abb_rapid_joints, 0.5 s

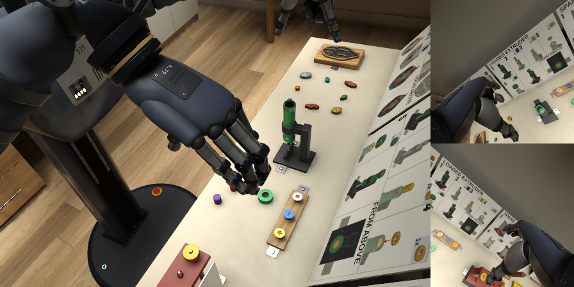R joints 106 40 -69 93 -105 97 -131, 578 -188 1194, 0 0 -100, 100 0 0, 96, tips 15 -12 123, 21 106 124, 4 106 125, -13 107 122, -28 104 102. L joints 95 43 -64 100 68 -97 50, 578 199 1139, 0 0 -100, -100 0 0, 71, tips 15 12 123, 15 -105 124, 6 -43 79, -10 -39 71, -21 -38 66. Torso joints 650. Camera 736 -403 1489, -41 56 -72, 88 45 -15
T_ROB_R: MoveAbsJ [106.3,40.2,-69.4,93.2,-105.4,97.4,-130.9], vmax, fine, tool0;
T_ROB_R: g_MoveTo 96.0;
T_ROB_R: Set_thumb [14.9,-12.0,123.1];
T_ROB_R: Set_index [21.1,105.6,124.3];
T_ROB_R: Set_middle [3.9,106.3,125.3];
T_ROB_R: Set_ring [-12.6,106.7,121.6];
T_ROB_R: Set_little [-28.2,104.3,102.2];
T_ROB_L: MoveAbsJ [95.3,43.4,-63.9,99.7,68.3,-96.6,49.9], vmax, fine, tool0;
T_ROB_L: g_MoveTo 71.5;
T_ROB_L: Set_thumb [15.2,12.2,123.0];
T_ROB_L: Set_index [15.4,-105.1,123.9];
T_ROB_L: Set_middle [6.2,-43.4,78.9];
T_ROB_L: Set_ring [-9.7,-39.1,71.0];
T_ROB_L: Set_little [-21.3,-38.0,65.8];
Set_torso [650.3];

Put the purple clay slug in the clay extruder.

T_ROB_R: MoveAbsJ [106.3,40.2,-69.5,93.1,-105.4,97.4,-130.9], vmax, fine, tool0;
T_ROB_L: MoveAbsJ [92.1,43.1,-64.3,104.7,67.5,-94.3,51.4], vmax, fine, tool0;
T_ROB_L: g_MoveTo 47.1;
T_ROB_L: Set_thumb [15.2,-4.8,122.6];
T_ROB_L: Set_index [15.4,-86.6,119.6];
T_ROB_L: Set_middle [6.2,-43.4,73.9];
T_ROB_L: Set_ring [-9.7,-40.1,66.0];
T_ROB_L: Set_little [-21.3,-39.0,59.8];
